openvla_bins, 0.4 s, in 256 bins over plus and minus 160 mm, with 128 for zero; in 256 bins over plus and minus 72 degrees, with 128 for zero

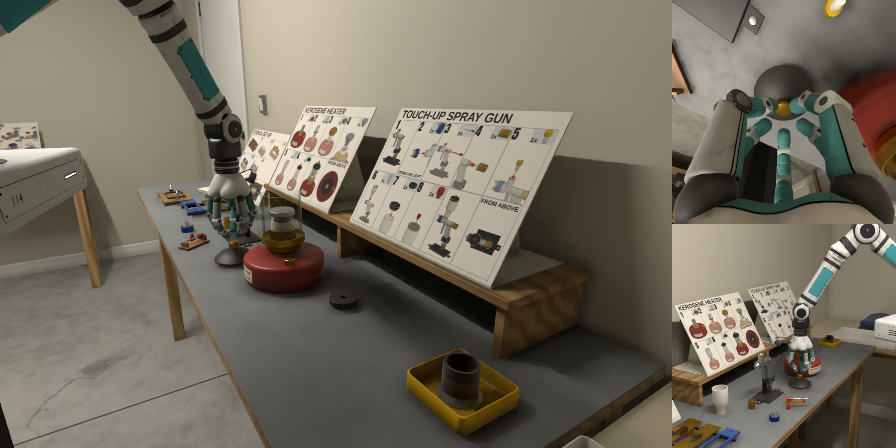R -261 16 1031, 1 96 30, 20 29 -94, 32, tips 0 -25 146, 23 -8 145, 14 20 145, -14 19 146, -23 -7 146. Camera 402, -1 -95 -30

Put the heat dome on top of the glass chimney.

128 134 129 128 128 128 60 128 129 128 128 128 128 128 128 128 129 127 128 129 129 128
